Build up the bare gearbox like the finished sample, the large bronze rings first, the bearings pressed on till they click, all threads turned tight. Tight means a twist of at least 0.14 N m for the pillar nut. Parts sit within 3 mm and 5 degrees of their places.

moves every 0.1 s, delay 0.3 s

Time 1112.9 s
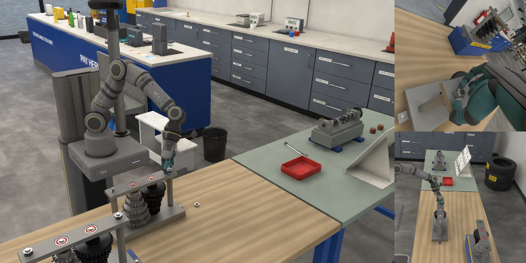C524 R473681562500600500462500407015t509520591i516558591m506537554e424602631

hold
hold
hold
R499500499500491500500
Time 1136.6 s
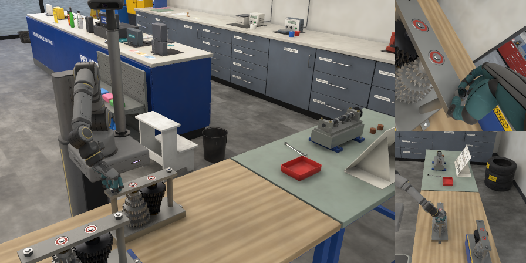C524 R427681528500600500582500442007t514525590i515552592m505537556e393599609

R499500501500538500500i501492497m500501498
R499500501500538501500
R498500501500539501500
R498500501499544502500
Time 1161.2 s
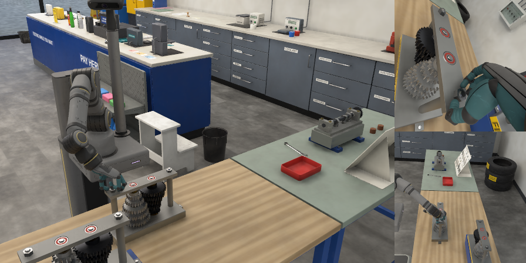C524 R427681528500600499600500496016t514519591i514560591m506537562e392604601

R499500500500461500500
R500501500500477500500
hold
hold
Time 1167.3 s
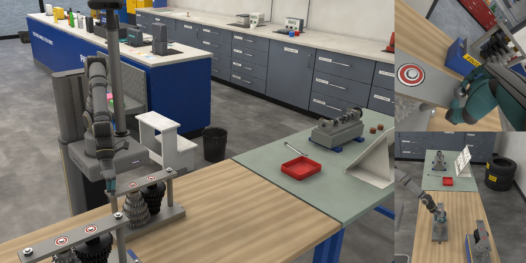C524 R427681529500600500526500404016t514520590i514559591m506537562e400596619

R500501499500501500500t500503500i500496500
R501503498500503500500t500505500i500495500
Rt501505500i501495500
Ri501495500
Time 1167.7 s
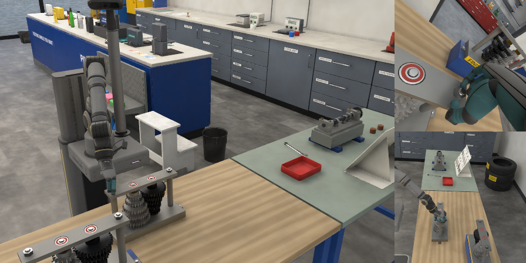C524 R427681529501600500528500404016t514520590i514560592m506537562e399596619

Ri500495500
Rt500501500i500501500
Rt500498500i500499500
R499502501501501501500t500505497i501493497m500500499
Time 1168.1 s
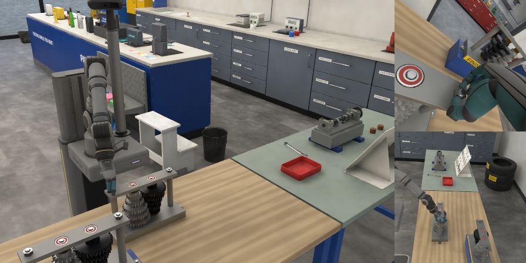C524 R427681528501600499526499403009t515524590i515554591m506537562e400596618

R500501500500505501500t501513494i503485493m500500497
R500502501501511500500t502519490i504481488
R500502501501517500500i503482489m500500497
R500502501501522500500t503519490i502480488m500500497
R499502501500525501500
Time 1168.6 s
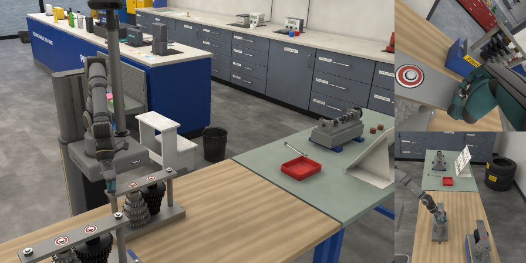C524 R427682528500600500524500403007t515525590i515553591m506537561e400596618

R499502501500527501500m500500497
R499502501500527501500
R498502501500527500500
R498502501500527500500m500500498
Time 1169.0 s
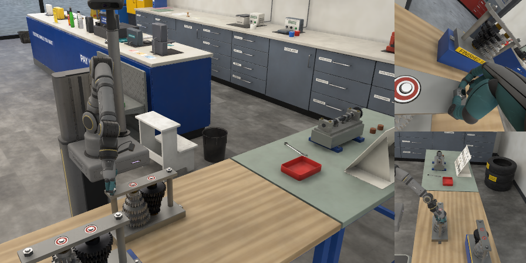C524 R427681528501600500500500400006t514526590i516553591m506537557e406597620

R498502501500527501500
R498502501501528501500
R497502501501528501500m500501498
R497502501501528500500
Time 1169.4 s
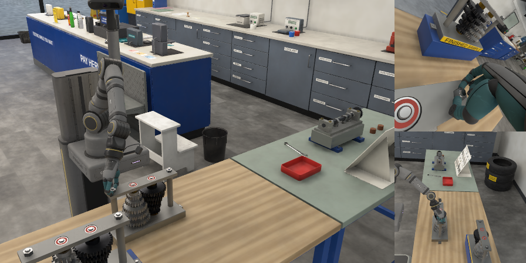C524 R428681528501600500468500405006t513526590i516553592m506537555e414599621

R497502502500527500500
R497502502500524500500
R497502503501519501500t509520488
R496502503501512500500
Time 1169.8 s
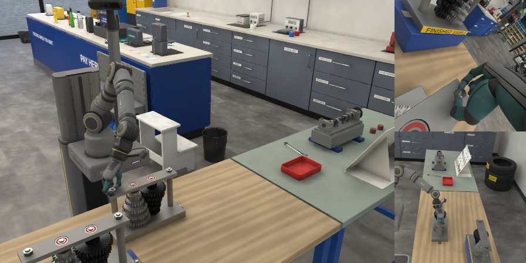C524 R428681528501600500439500420007t510526590i516553592m506538553e423604620

R496502503501507500500t509516492i502484491
R496501503t503506498i500494498
Rt500499500i500501500
R497500503t500499500
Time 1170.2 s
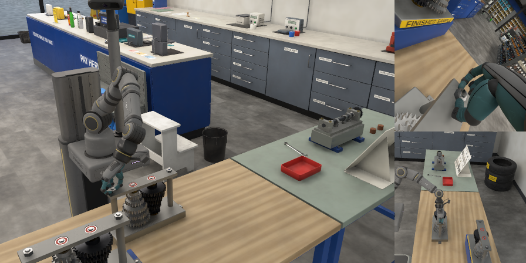C524 R428681527501600500423500436007t508526590i516553592m506538553e428608618

R498499503t500498500i500502500
R499499501t500497500i500503500
R499499500500500500500t500495500i499505500m500499501
Rt503496500i499505500m500499505
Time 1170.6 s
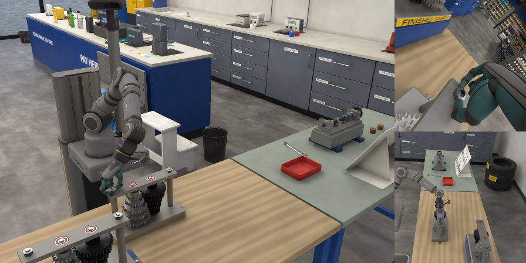C524 R427681528501600500421501438009t508525590i516554592m506538553e428608618

Rt504498500i498503500
Rt505499500m500500505
Rt503498500i499501500m500500505
R500498500m500500504
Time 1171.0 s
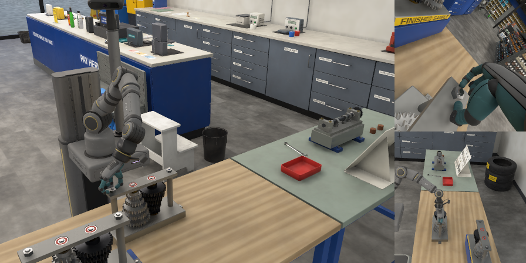C524 R427681528501600500421501438015t508520590i516559592m506537554e427608618

R500495500t501497500i500502500m500500504
R500491500t500493500i499507500
R499488500t500488504i499513504
R497479502t500485509i499517510
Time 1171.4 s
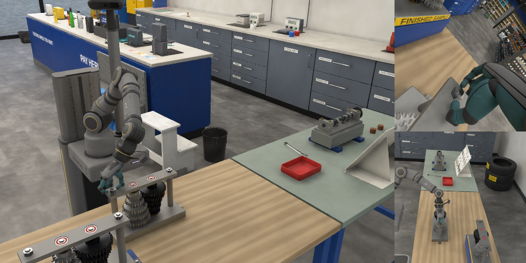C524 R427681528501600500421501438018t513518590i514560592m506537560e427608618

R495469505t500485513i499518513
R490461512t501483509i500516507
R486458519t500488504
R481464525
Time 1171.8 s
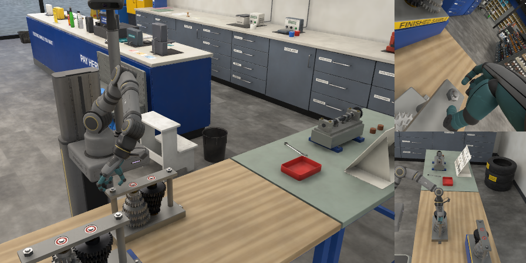C524 R427677529501600500421501438035t513508594i513573596m506537563e426606619

R479473528t499496500e461480523
R481485525i500501500e462484517
R486494519
R492499511
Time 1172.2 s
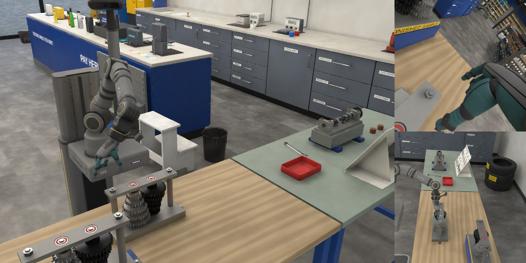C524 R422662535501600500421501438058t513491603i513588604m506537563e416599626

hold
hold
hold
hold
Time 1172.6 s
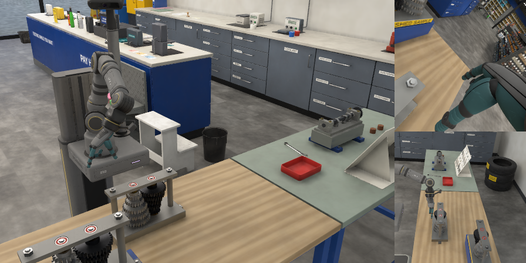C524 R417659542501600500421501438062t513489603i513589604m506537563e404594630

hold
hold
hold
hold
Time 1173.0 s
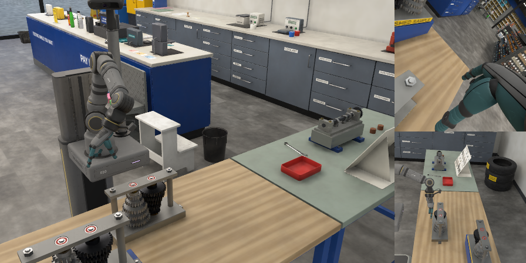C524 R417659543501600500421501438061t513489603i513589604m506537563e403594630

hold
hold
hold
hold
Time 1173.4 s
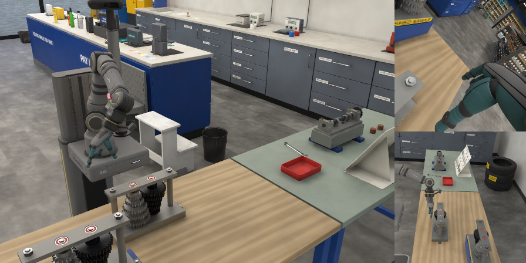C524 R417659543501600500421501438061t513489603i513589604m506537563e403594630

done
